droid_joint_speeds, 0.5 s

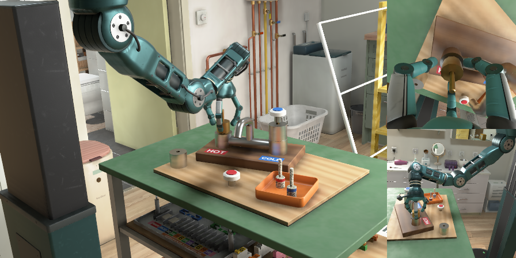R joints -9 44 68 41 -104 108, 587 147 123, 0 -1 -100, 7 -100 1, 61, tips 0 -41 152, 31 18 152, -34 20 153. Torso joints 757. Base. Camera -512 -925 631, 63 70 -32, 73 -68 -6

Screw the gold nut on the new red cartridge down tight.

[0.00, 0.13, -0.27, 0.03, -0.19, -0.45, 0.71, 0.000, 0.016, 0.000, -0.011, -0.007, 0.000, 0.015, -0.008, 0.000, 0.000, 0.000, 0.000, 0.000]
